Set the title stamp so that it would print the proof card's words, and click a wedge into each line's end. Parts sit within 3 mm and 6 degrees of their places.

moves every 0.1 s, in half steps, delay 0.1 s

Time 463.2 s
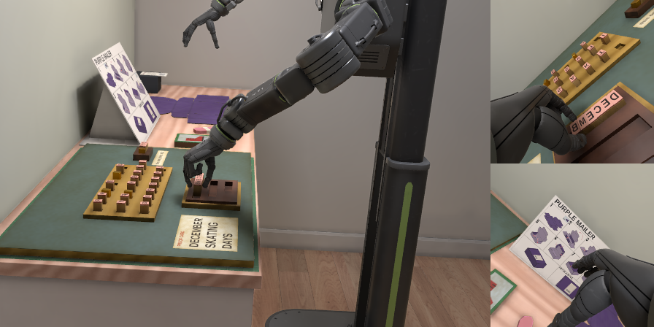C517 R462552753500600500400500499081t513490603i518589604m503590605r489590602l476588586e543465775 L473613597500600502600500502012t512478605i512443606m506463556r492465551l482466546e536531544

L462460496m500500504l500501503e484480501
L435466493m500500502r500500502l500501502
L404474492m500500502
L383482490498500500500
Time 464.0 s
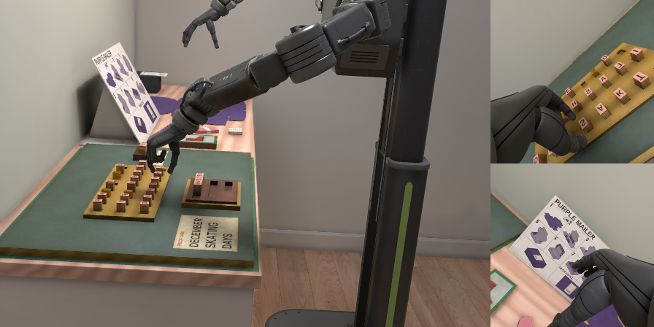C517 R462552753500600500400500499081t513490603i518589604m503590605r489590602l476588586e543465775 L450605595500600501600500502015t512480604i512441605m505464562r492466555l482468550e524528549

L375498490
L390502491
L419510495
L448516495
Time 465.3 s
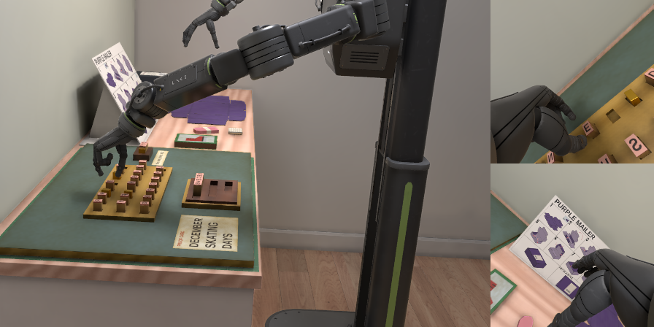C517 R462552753500600500400500499081t513490603i518589604m503590605r489590602l476588586e544465775 L422609593500600500600500501015t512480604i512441605m505463562r492466556l482468550e507532565

L502530508t500495500i500504500
L503522503t500495500i500504500
Lt500496500i500504500
Lt500496500i500504500
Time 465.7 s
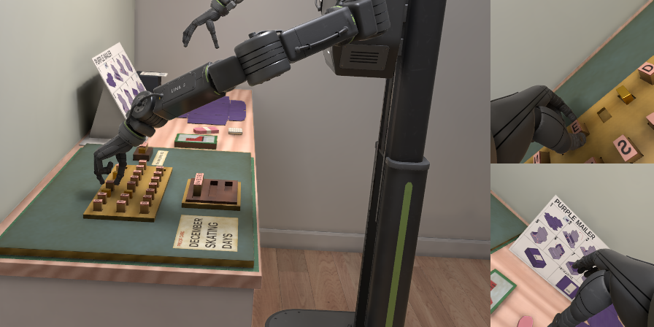C517 R462552753500600500400500499081t513490603i518589604m503590605r489590602l476588586e544465775 L422614595501600500600499502010t512476605i512444605m505463562r492466556l482468550e506535568

Lt500496500i500504500
Lt500499500i500501500
L502498500t501495498i501505498m500500499r500500499
L502492500t501490497i501509497m500500497r500500498l500499498
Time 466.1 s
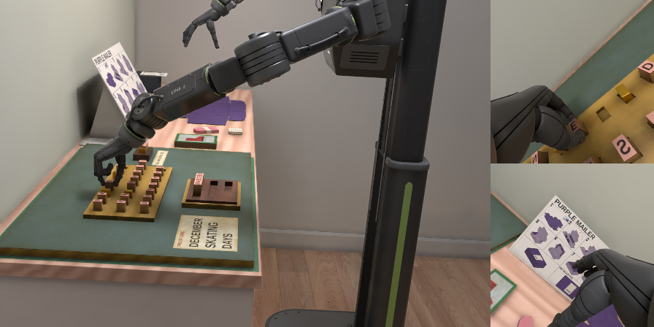C517 R462552753500600500400500499081t513490603i518589604m503590605r489590602l476588586e544465775 L422615595500600500600500502007t512474605i513446606m505463562r492466556l482468550e506535568

L502480500t501488496i502511497r500500497l501500498e499484496
L504464499m500500497l501500498e500476490
L506446499500504500500i502511497m500500497r500500498l501500498e501464484
L510434500499514496500r500500498e504458479
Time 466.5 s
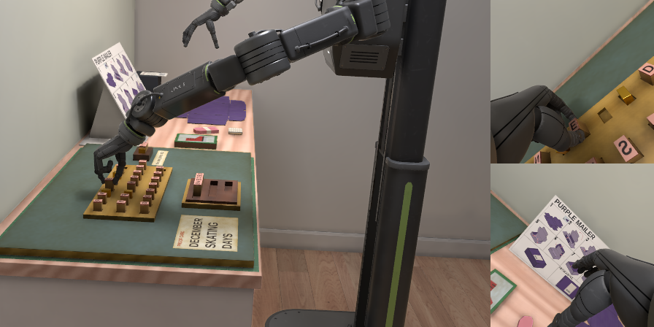C517 R462552753500600500400500499081t513490603i518589604m503590605r489590602l476588586e544465775 L422613595500600500600500502005t513473604i513447605m505463559r492466553l483467548e506533567

L522438499497538486500m500500497r500500498l500500498e506456478
Re499506504 L536452498497564474500
L551468499491594467500m500500498r500500498l500500498
L561478499488614462500m500500498r500500498
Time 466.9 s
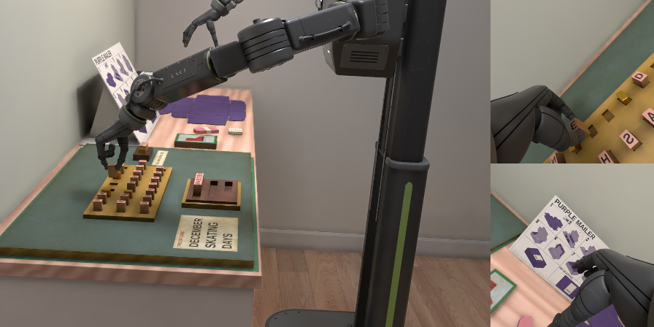C517 R462552753500600500400500499081t513490603i518589604m503590605r489590602l476588586e544465775 L425604595506600498599494487005t512473604i513447605m505463556r492466551l483467545e507527564

L568486504482628465500
L575492504481636469500m500499498r499499498l500499499
L579496506481638478500e495502507
L582498503482640483500e502498500
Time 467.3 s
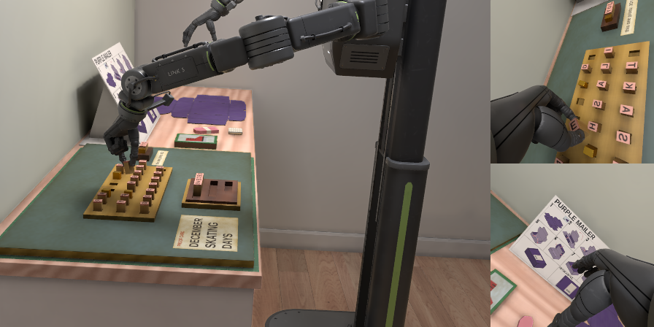C517 R462552753500600500400500499081t513490603i518589604m503590605r489590602l476588586e544466775 L435602594518596480570473434005t512472604i513447605m506463554r492466549l482467544e507526563

L584498500486638491500e508494490
L585498496493638495500e515498483
L585498494502638498500e522500477
L584500490511638496500e524502477
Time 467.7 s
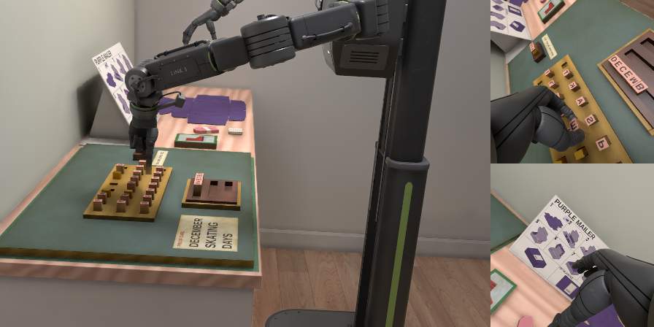C517 R462552753500600500400500499081t513490603i518589604m503590605r489590602l476588586e544466775 L446601594502593463507463407005t512472604i513447605m505462553r491466548l482466543e509526562

L584500490518638490500e513494485
L581500489523636483500e499478496
L579498489525636472500e475458518
L576498490523634466500e457448536
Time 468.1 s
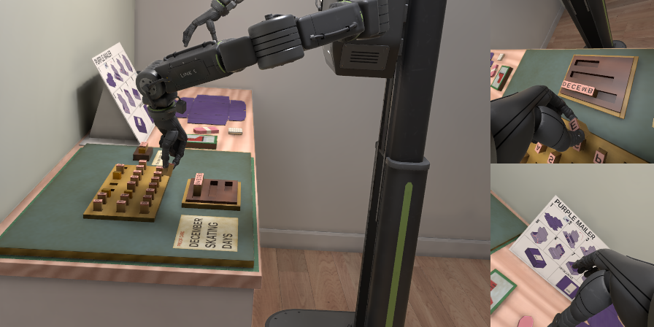C517 R462552753500600500400500499081t513490603i518589604m503590605r489590602l476588586e544466775 L458601593482595476442470425005t512472604i513447605m505462553r491466548l482466543e512524558

L568500492520624461500t502489497r500499499l500499500e441438558
L558504492514608462500e432436574
L541508493508580470500e441452570
L527512492502552479500e457474556
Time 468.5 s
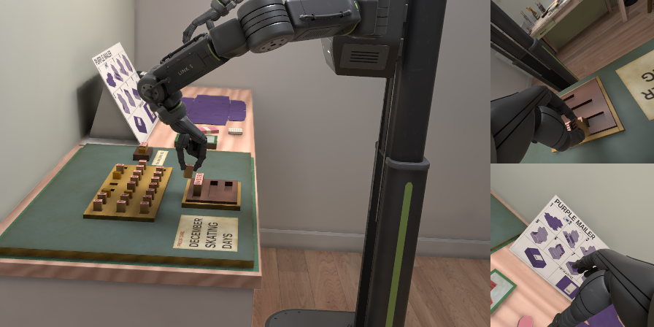C517 R462552753500600500400500499081t513490603i518589604m503590605r489590602l476588586e544465775 L469602592491600498403491477006t513473604i513447605m505462553r491465547l482465543e505516564

L515524495499528488500e470502541
L509536496e482520528
L505540497e488524521
L503534497
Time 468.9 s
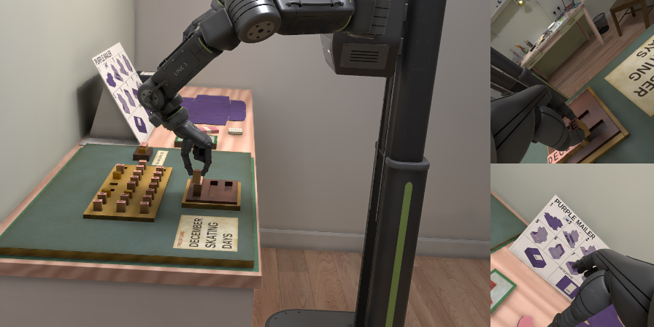C517 R462552753500600500400500499081t513490603i518589604m503590605r489590602l476588586e544465775 L473605592500600500400500500005t513473604i513447605m505462553r491465547l482465543e500513571

L502522500
hold
hold
L502500500
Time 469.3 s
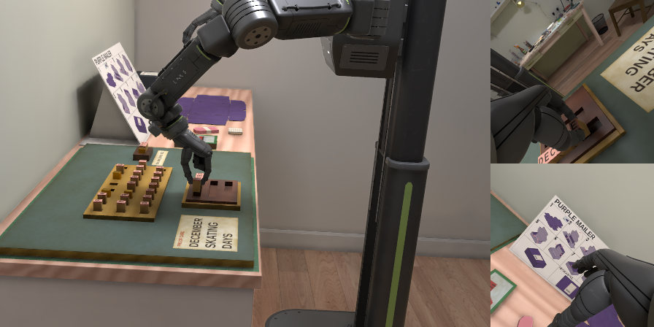C517 R462552753500600500400500499081t513490603i518589604m503590605r489590602l476588586e544465775 L473610591500600500400500500005t513473604i513447605m505462553r491465547l482465543e499516573

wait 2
L504502499
L504504501502500500500
L505508503
L507510503
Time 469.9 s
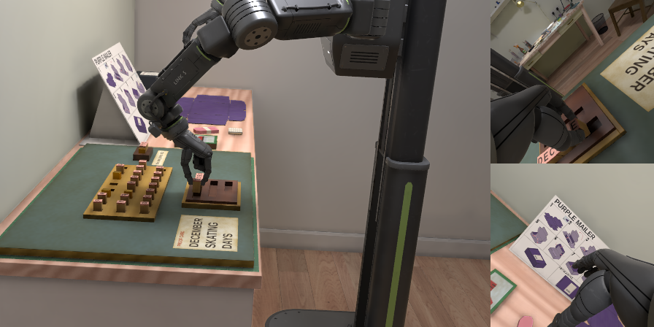C517 R462552753500600500400500499081t513490603i518589604m503590605r489590602l476588586e544465775 L473610592500600500400500500005t513473604i513447605m505462553r491465547l482465543e499516573

L505512503
L502514502500500498500
L500514502
L501514504501500496500
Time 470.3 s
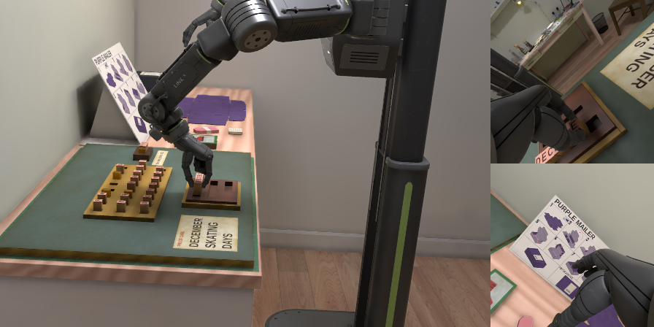C517 R462552753500600500400500499081t513490603i518589604m503590605r489590602l476588586e544465775 L473612592501600501400501500006t513473604i513447605m505462553r491465547l482465543e498518574

L501512504
hold
hold
hold
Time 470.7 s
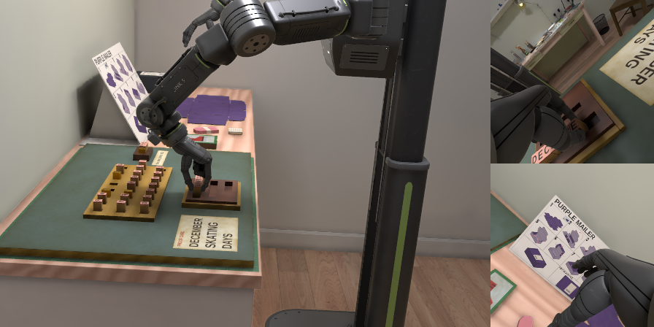C517 R462552753500600500400500499081t513490603i518589604m503590605r489590602l476588586e544465775 L473614593503600501400503500006t513473604i513447605m505462553r491465547l482465543e498520575

hold
L502500502t501494498i501506498
Lt500499500i500501500
Lt500501500i500499500
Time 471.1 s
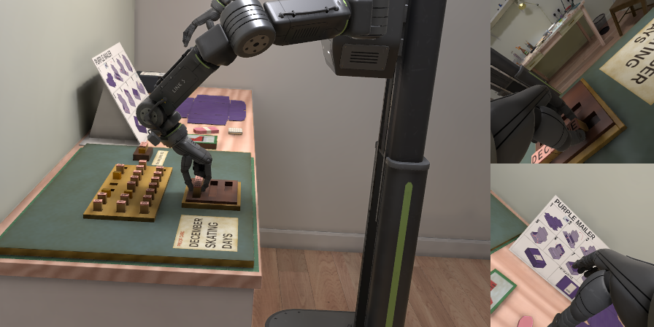C517 R462552753500600500400500499081t513490603i518589604m503590605r489590602l476588586e544465775 L473614593503600501400503500006t513473604i513447605m505462553r491465547l482465543e498521575

L504500501t500501500i500498500
Lt500502500i500498500
hold
hold
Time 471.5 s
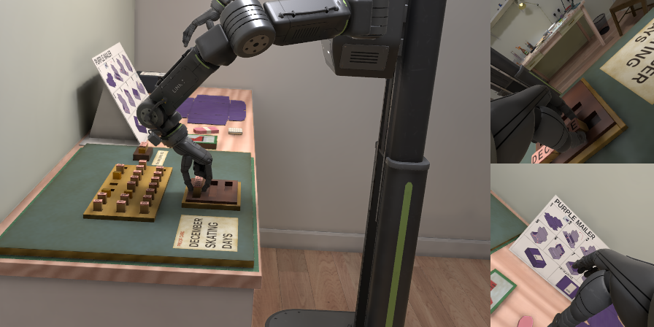C517 R462552753500600500400500499081t513490603i518589604m503590605r489590602l476588586e544465775 L473614593503600501400503500010t513475605i513444605m505462553r491465547l482465543e498521575

L502496500i500501500
L502486500
L502476500500498500500t500503500i500499500m500500501r500500501l500500501
L500464498498494502500t500504500i500497500m500501504r500501503
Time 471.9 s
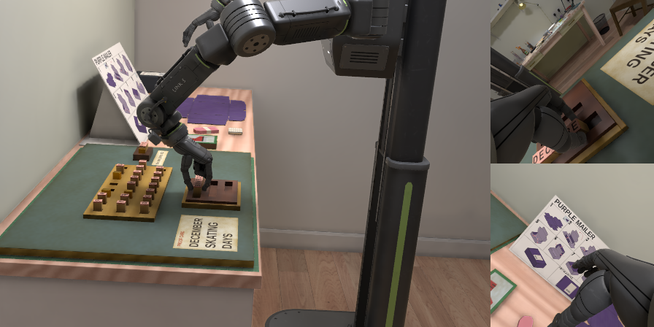C517 R462552753500600500400500499081t513490603i518589604m503590605r489590602l476588586e544465775 L473614593503600501400503500010t513476605i513445605m505462553r491465547l482465543e498520575

L494458493499484504500m500500505l500502505
L483460485497460515500m500500505r500501506l500501503
L471466478495434524500m500500505
L454476469489404533500i499499500m500501504l501500501e548490437
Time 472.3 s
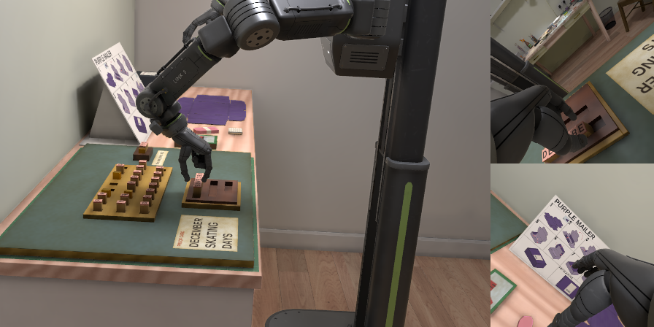C517 R462552753500600500400500499081t513490603i518589604m503590605r489590602l476588586e544465775 L472608592499600500401499489015t513480605i513442605m506462559r492466552l481467547e500516572

L443484461483384536500m500500502r500500502e553508433
L434490457479370535500m500500501l500500501e551520440
L429494456476364530500l500500501e540518457
L425498457474360522500l500500501
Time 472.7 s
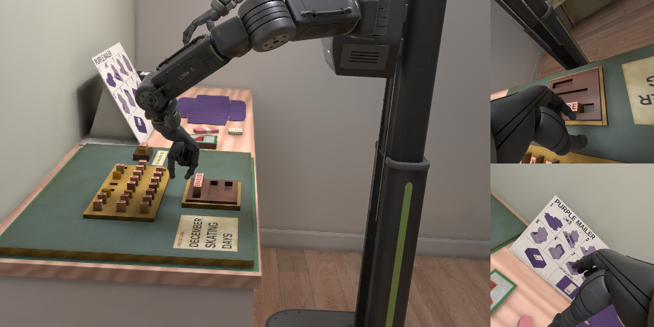C517 R462552753500600500400500499081t513490603i518589604m503590605r489590602l476588586e544465775 L462605586484598485426479436015t513480605i513441605m506463562r492466555l482467548e507516562

L423498457477360515500l500500501
L421500456483360508500m500500501l500500501
L421498454491360504500
L420498452501360504500
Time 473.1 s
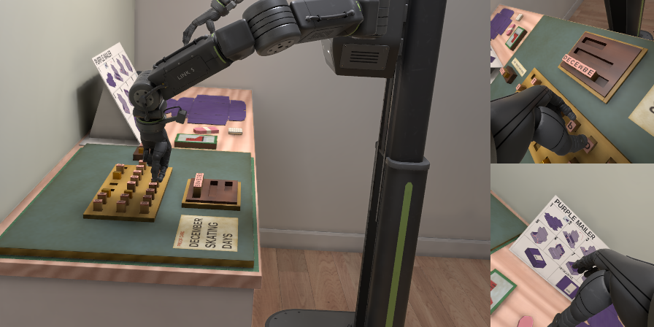C517 R462552753500600500400500499081t513490603i518589604m503590605r489590602l476588586e544465775 L451605579497594465490465407015t513480605i512441605m506463562r492466555l482467549e509518560

L420498450509360506500
L421498447517360511500l501500501
L423500447520360518500
L427498444520360526500
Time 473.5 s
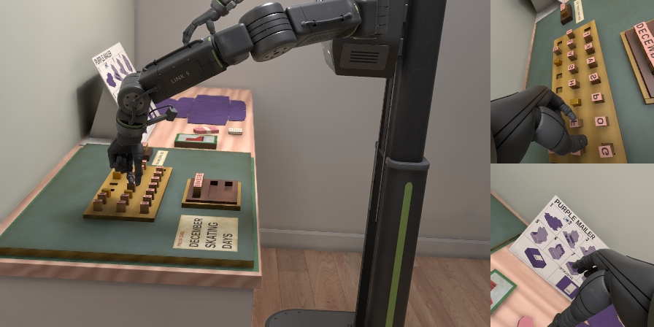C517 R462552753500600500400500499081t513490603i518589604m503590605r489590602l476588586e544465775 L439605571518595476557470424015t513480605i512441605m506463562r492466555l482467550e508521562

L431500445518362535500
L438502450514372538500e507494492
L447504460508390539500e493490504
L460510474505420532500e486496513
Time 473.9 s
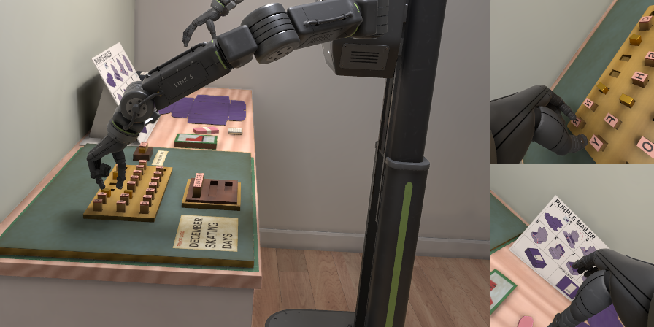C517 R462552753500600500400500499081t513490603i518589604m503590605r489590602l476588586e544465775 L428606564512599496597487481015t513480605i512441605m506463562r492466555l482467550e509521561

L473514487503448524500
hold
L496508499
hold
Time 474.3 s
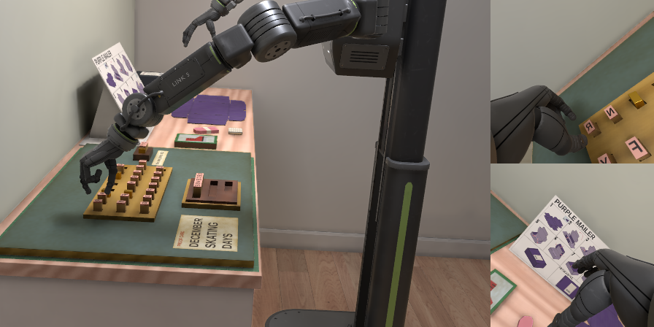C517 R462552753500600500400500499081t513490603i518589604m503590605r489590602l476588586e544465775 L423608561501600500600499510015t513480605i512441605m506463562r492466555l482467550e507521562

hold
hold
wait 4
L505498503
hold
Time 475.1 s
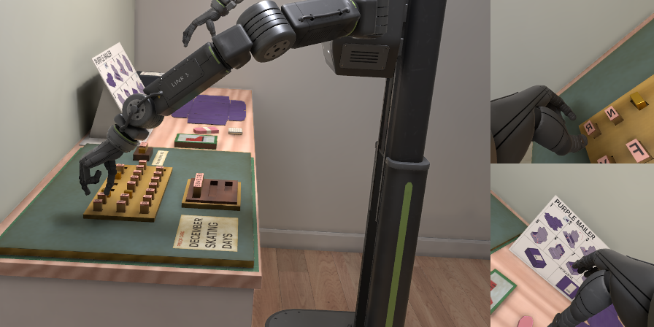C517 R462552753500600500400500499081t513490603i518589604m503590605r489590602l476588586e544465775 L423608561500600500599500510015t513480605i512441605m506463562r492466555l482467550e507521563

hold
hold
hold
L500510508
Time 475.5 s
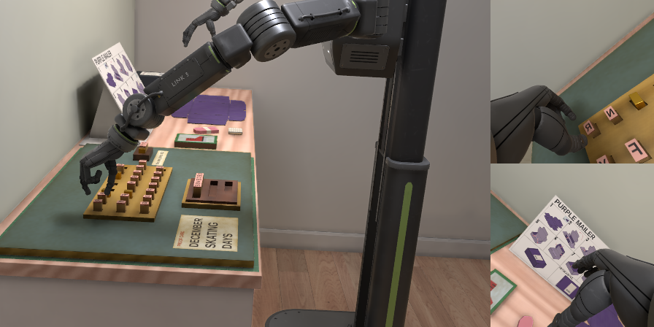C517 R462552753500600500400500499081t513490603i518589604m503590605r489590602l476588586e544465775 L423608561500600500599500510015t513480605i512441605m506463562r492466555l482467550e507520563

L499522515e494526511
L499534516e497538513
L501536514t500497500i500503500e500546510
L502530510t499495500i500505500e502540508
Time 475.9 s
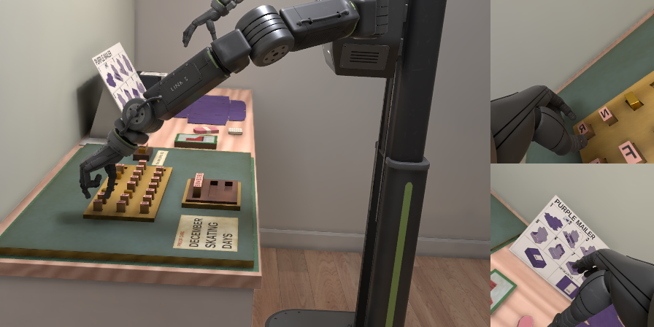C517 R462552753500600500400500499081t513490603i518589604m503590605r489590602l476588586e544465775 L422611563500600500599500510015t513480605i512441605m506463562r492466555l482467550e506523564

L503520503i500506500e501530506
L502512502t500495500i501506500e505524503
Lt500495500i500506500e504516501
Lt500499499i500502499
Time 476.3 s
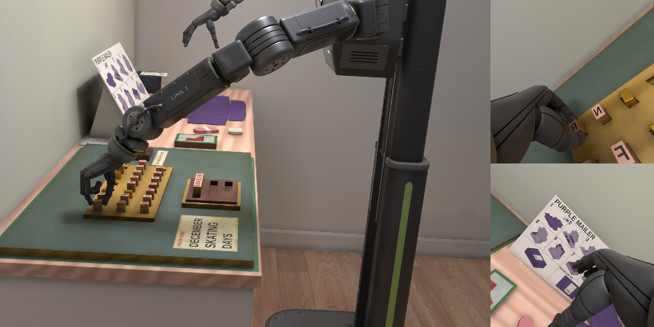C517 R462552753500600500400500499081t513490603i518589604m503590605r489590602l476588586e544465775 L422615564500600500599500510007t512475605i513447606m506463563r492466555l482467550e507528564

Lt501494498i501506498m500500499r500500499l500500499
L504496501t501490496i502510496m500500497r500500497l500500498
L504490501t501487496i502512496
L504478501m500500497l500500498
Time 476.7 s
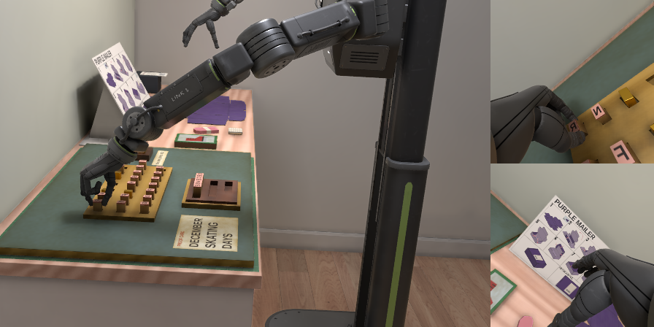C517 R462552753500600500400500499081t513490603i518589604m503590605r489590602l476588586e544465775 L422615564500600500599500510006t512474604i513448605m506463561r492466554l482467549e507529564

L504464501m500500497r500500498l501500498
L509446504r500500498
L518434508m500500497r500500498l500500498
L543438519500502500500e544458450
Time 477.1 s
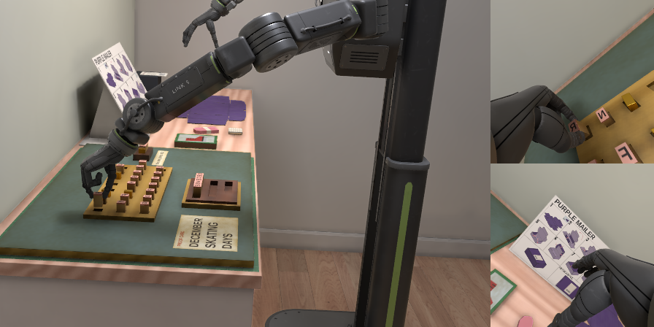C517 R462552753500600500400500499081t513490603i518589604m503590605r489590602l476588586e544465775 L423610564500600500599500510006t512474604i513448605m506463557r492466551l483467547e508526562

L572452532500504500500m500500498r500500498l500500498
L602468546500506500500t502489497m500500498r500500498
L622478556500508500500
L636488563500508500500m500500498r500499498l500499499
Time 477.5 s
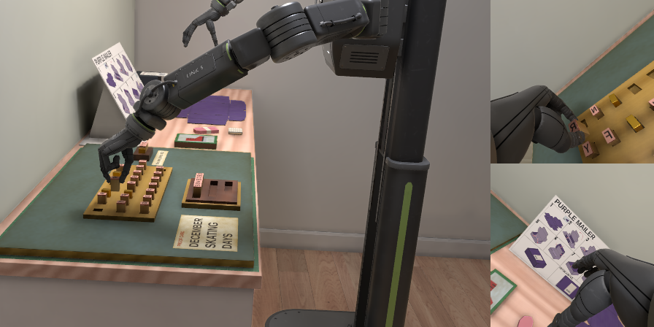C517 R462552753500600500400500499081t513490603i518589604m503590605r489590602l476588586e544465775 L433602569500600499600500508006t512474604i513448605m506463555r492467549l482467545e516520553

L641492568502508500500
L645496567502508500500
L643498567502508500500
L632502562502508500500m500499499r500499499l500499499e566502474
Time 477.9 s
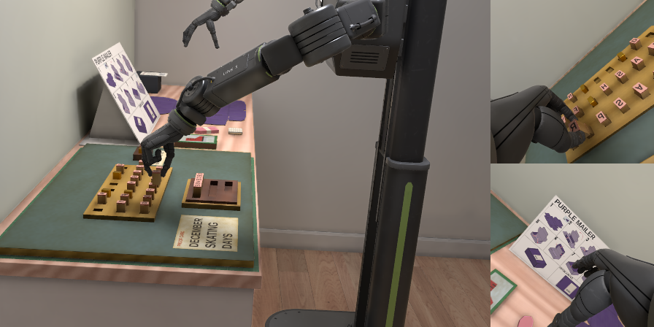C517 R462552753500600500400500499081t513490603i518589604m503590605r489590602l476588586e544465775 L454601578500600499600500504006t513474604i513448605m506463553r492466548l482466544e531519544

L616506553502508500500
L586510539
L559518526
L532528516
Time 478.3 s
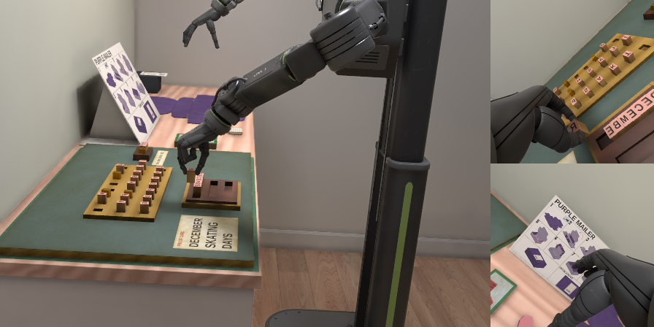C517 R463552753500600500400500499081t513490603i518589604m503590605r489590602l476588586e543465775 L471602586499600500600501501006t513474604i513448605m506462552r492465547l482465543e541520540

L516540507
L507540503
L504534501
L502522502
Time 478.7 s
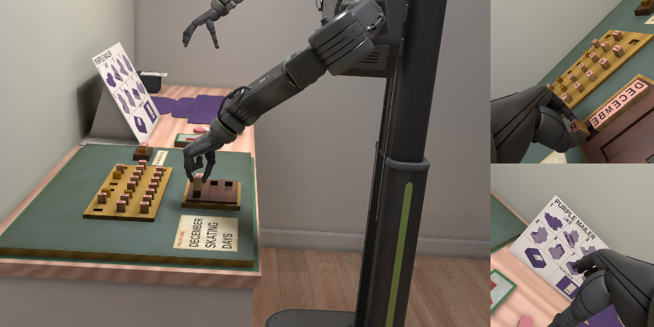C517 R462552753500600500400500499081t513490603i518589604m503590605r489590602l476588586e543465775 L474608587500600500600500500006t513474604i513448605m506462552r492465547l482465543e540522540

L502510500
hold
L502500500
hold
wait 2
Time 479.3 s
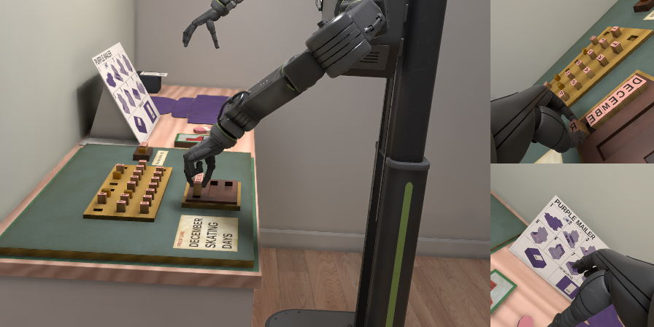C517 R462552753500600500400500499081t513490603i518589604m503590605r489590602l476588586e543465775 L474610587500600500600500500006t513474604i513448605m506462552r492465547l482465543e539523541

hold
L501500506
L500502510
L499504513498500500500
L498506511
L497510507
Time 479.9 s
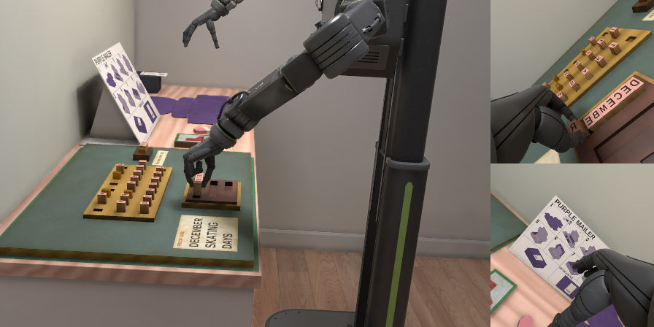C517 R462552753500600500400500499081t513490603i518589604m503590605r489590602l476588586e543465775 L474610589500600500600500500006t513474604i513448605m506462552r492465547l482465543e538523541

L499512506
L501514504
L503514503
L503514503
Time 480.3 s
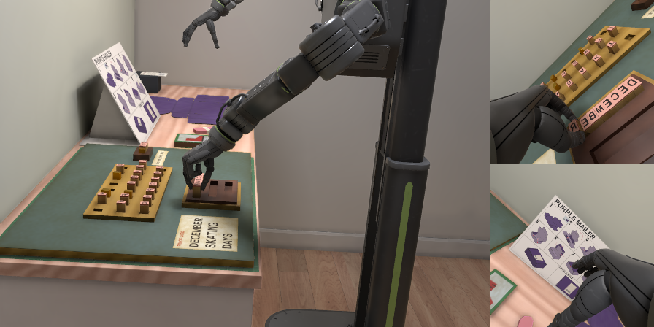C517 R462552753500600500400500499081t513490603i518589604m503590605r489590602l476588586e543465775 L473612589500600499600500500006t513474604i513448605m506462552r492465547l482465543e537525542

L503510503
hold
L502502502
hold
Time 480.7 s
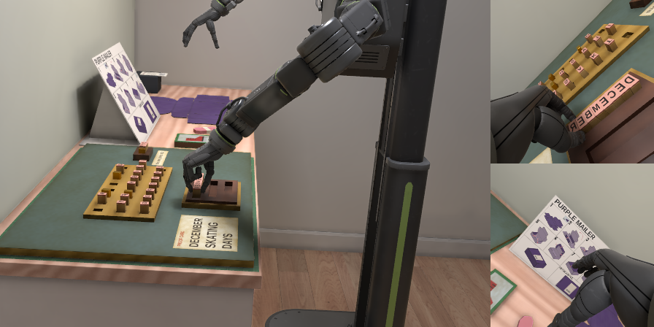C517 R462552753500600500400500499081t513490603i518589604m503590605r489590602l476588586e543465775 L473614590500600499600500500006t513474604i513448605m506462552r492465547l482465543e536526543

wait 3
L500500500
hold
hold
Lt501489497i502510497r499499500
Lt500495499i501505499r500499500
L502502502t500501500i499500500r500501500
Li499499500r500501500
Lt500501500i500498500
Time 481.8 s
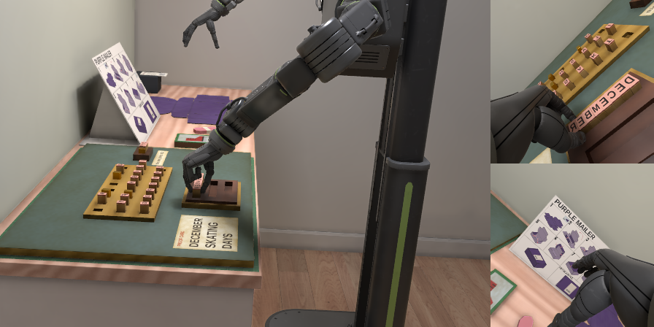C517 R462552753500600500400500499081t513490603i518589604m503590605r489590602l476588586e543465775 L473614590500600499600500500008t513476604i513447605m506462552r492465547l482465543e536526543

Lt500501500
hold
L502496500
L502494500i500499500m500501502r500500501l500500501
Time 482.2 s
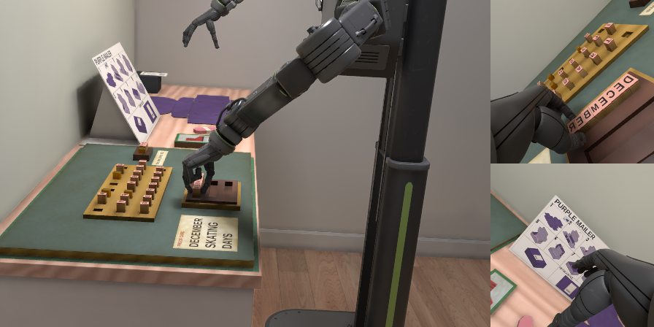C517 R462552753500600500400500499081t513490603i518589604m503590605r489590602l476588586e543465775 L473615590500600499600500500010t512476604i513446605m506462552r492465547l482465543e535526543

L502486500m500501505r500499504l500501503
L500476502t500502500i499497500r500500504l501503503
L497466503t500504500i499496500r500501503l500501503
L487458505t500503500i500497500m499500502r500502503
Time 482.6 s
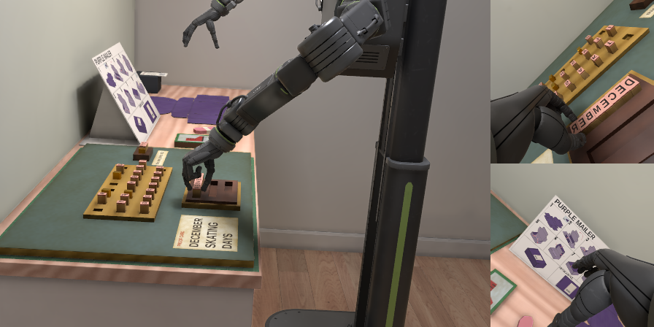C517 R462552753500600500400500499081t513490603i518589604m503590605r489590602l476588586e543465775 L473613590500600499600500500012t512478604i513444605m506463557r492465551l482467546e536525543

L464458512r500502503l500500501e477482507
L437464522m500500502l500500501e453486518
L409472532m500500502r500499503l501501503e426492534
L388482540500502500500r500499502e408496548
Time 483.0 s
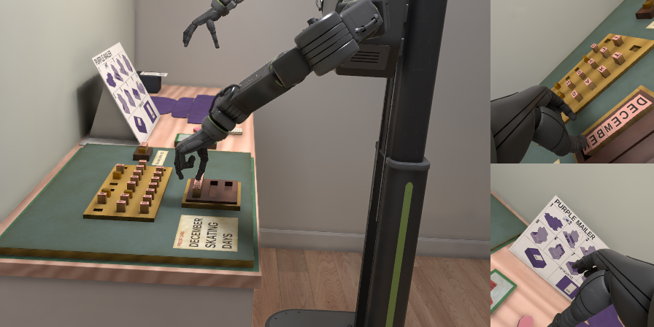C517 R463552753500600500400500499081t513490603i518589604m503590605r489590602l476588586e543465775 L467607592500600499600500500015t512480604i513441605m505463559r492467554l482467547e534523543

L375488545m500500502e400500560
L371492546m500500502e400500568
L380498542e409502571
L397502536m500500501
